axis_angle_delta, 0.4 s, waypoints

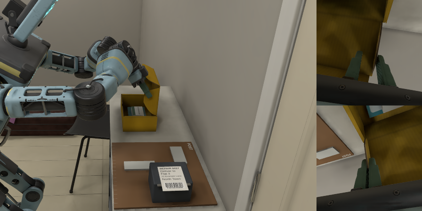R 617 -7 167, 57 -4 -82, 8 100 1, 2. L 613 184 175, 81 -13 -57, 16 99 0, 29. Base. Camera 467 -1239 717, 14 89 -43, 99 -12 8

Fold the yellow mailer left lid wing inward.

right position: -0.4 0.1 -0.3; rotation: 0.33 -0.94 0.04 1.6; gripper: 0.0
left position: -2.2 -0.2 -0.1; rotation: 0.01 0.00 -1.00 31.0; gripper: 4.6
base: 0.0 0.0 0.0
